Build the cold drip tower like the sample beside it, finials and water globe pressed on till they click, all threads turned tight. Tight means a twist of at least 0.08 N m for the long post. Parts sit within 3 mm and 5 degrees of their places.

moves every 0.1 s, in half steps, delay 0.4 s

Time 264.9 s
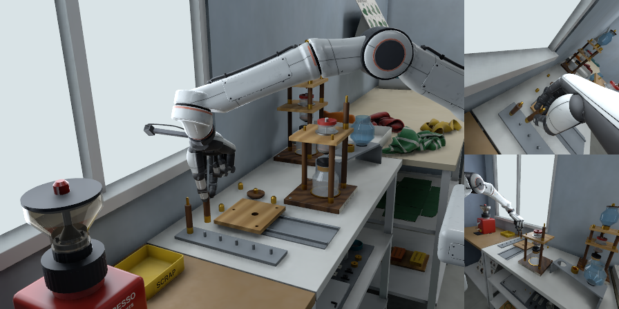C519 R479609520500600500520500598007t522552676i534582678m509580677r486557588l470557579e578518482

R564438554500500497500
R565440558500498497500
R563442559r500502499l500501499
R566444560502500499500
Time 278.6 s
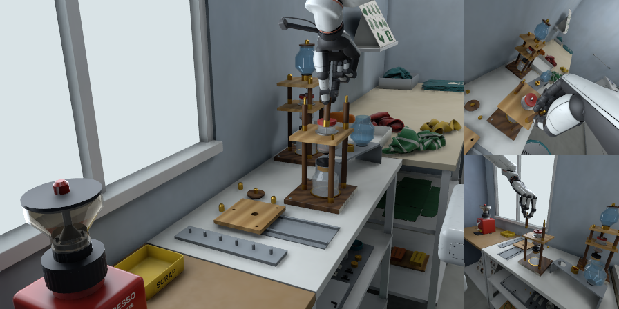C519 R567557559499600500543501590006t522550676i534576677m509581678r486561579l469559573e650476480

hold
hold
hold
R500498500
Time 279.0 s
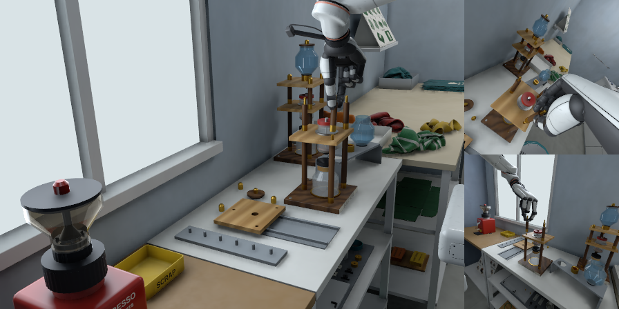C519 R570562560500600500543500590006t522550676i534576677m509581678r486561579l469559573e650476480

R499498498
hold
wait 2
R502502499
R503506497
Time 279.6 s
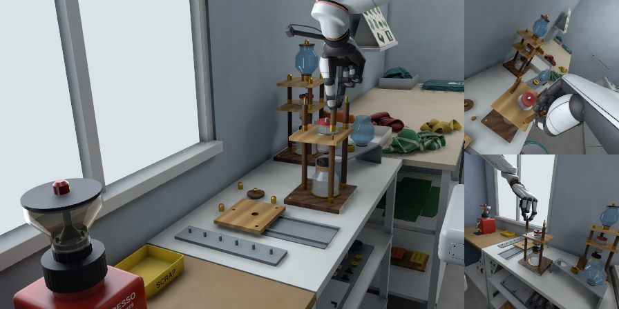C519 R570562560500600500543500590006t522550676i534576677m509581678r486561579l469559573e650476480

R503508497
R503504500
R501502502m500492496
hold
hold
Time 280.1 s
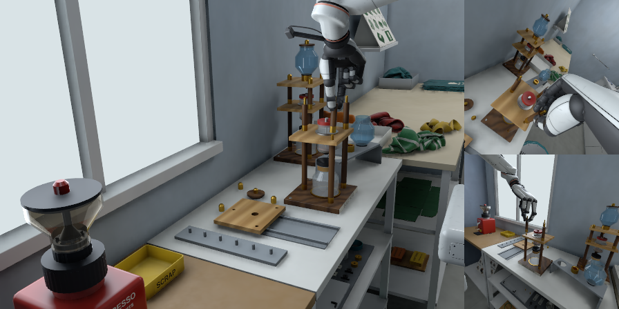C519 R570563559500600500543500590006t522550676i534576677m509581678r486561579l469559573e650476480

R502498499
hold
hold
R502498499
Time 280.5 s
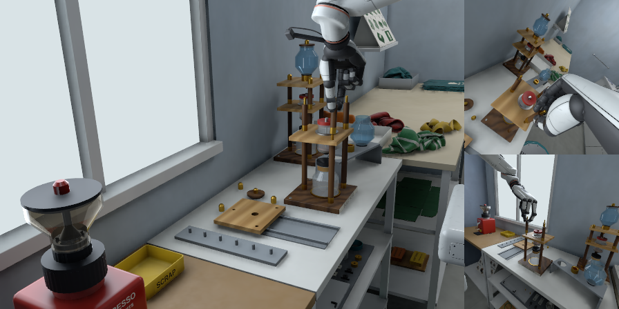C519 R570563559500600500543500590006t522550676i534576677m509581677r486561579l469559573e650476480

R499498498
R499498498
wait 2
R503498500
hold
R503504500
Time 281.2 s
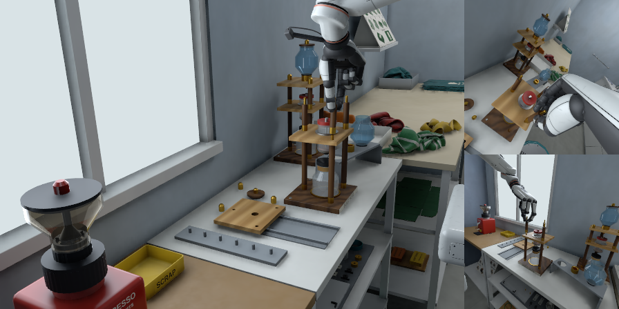C519 R570563559500600500543500590006t522550676i534576677m509581677r486561579l469559573e650476480

R501508502
R500512500
R502514499
R502516499
R500514500
R498508501
hold
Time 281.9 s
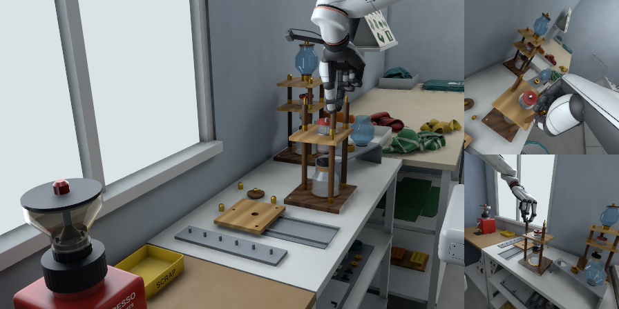C519 R570565559500600500543500590006t522550676i534576677m509581677r486561579l469559573e649477481

R503498500
Ri499497499
hold
hold
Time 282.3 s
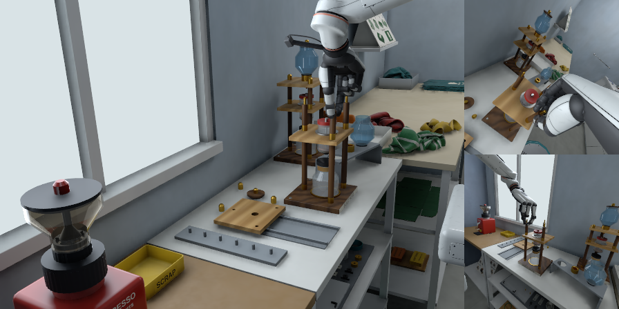C519 R569568559500600500543500590006t522550676i534576677m509581677r486561579l469559573e648477481

Rt500505498i499498499m500496498
R500500500t499500500i500499500m500499500
Rt500499500i500501500m500501500
R502496499t500499500i500502500m500502500
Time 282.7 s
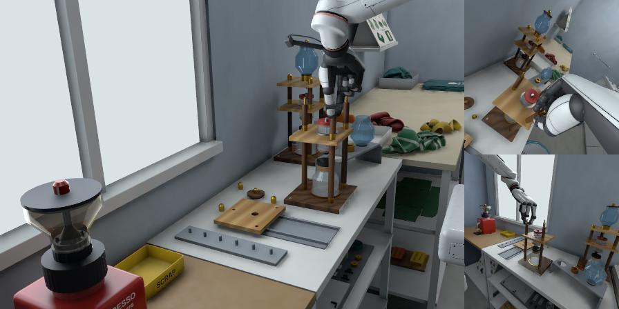C519 R570568559500600500543500590006t522550676i534576677m509581677r486561579l469559573e649477481

R503482500t500498500i500503500m500503500
R503464500t500498500i500503500m500503500
R503452500t500492500i500513500m500509500r500497504l500499502
R497448500t500486500i500518500m500513500r500496505l501497508
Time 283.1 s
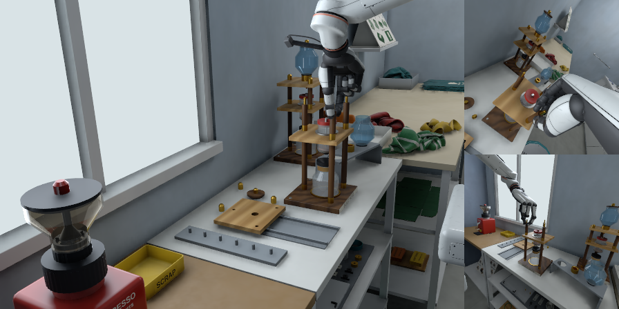C519 R569568559500600500543500590009t522548676i534577678m509582678r486561579l469559573e648477481

R473448501t500482500i500521500m500517500r500498509l500499506
R444456504t500482500i500519500m500517500r500499506l500499503
R417484502t500482500i500518500m500518500l500500502
R405516497t500482500i500518500m500517500r500500503l501500502
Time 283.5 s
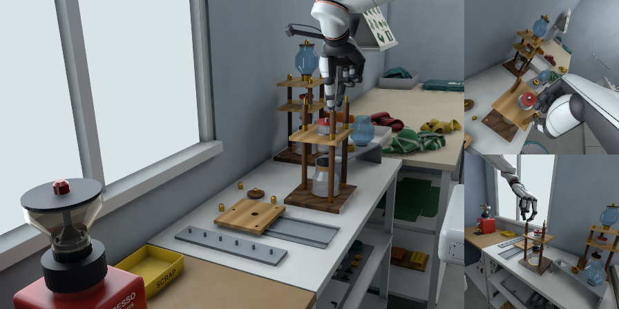C519 R569560559500600500543500590023t521543676i534586677m509589677r486559582l469558574e650476480

R410550487500502500500t500486500i500514500m500514500r500500503l501500502
R424572479t500494500r500500503l501500502
R433582474500502503500r500500503l500500502
R437584473500502503500l500500502
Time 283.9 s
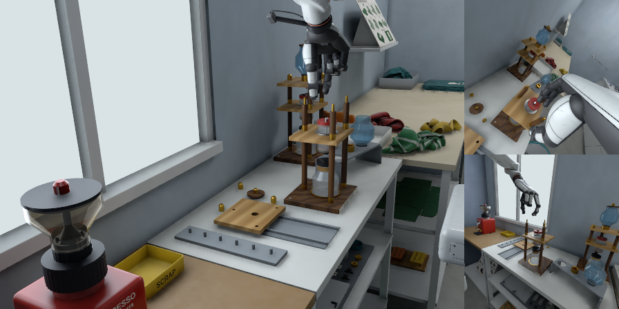C519 R556553559500600500543500590070t521520676i534611678m509611678r486557589l469557580e642477484

R437586473500502503500l500499502
R440586474500502503500
R443586477500502503500l501499501
R444590478500502503500
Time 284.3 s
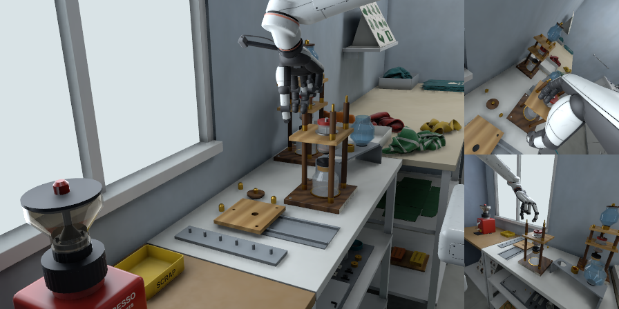C519 R539569555501600500545500589090t521511676i534622678m509622678r486557593l469557582e625482489

R447592481500502503500
R449596485500502503500
R453592486500504503500
R454596488
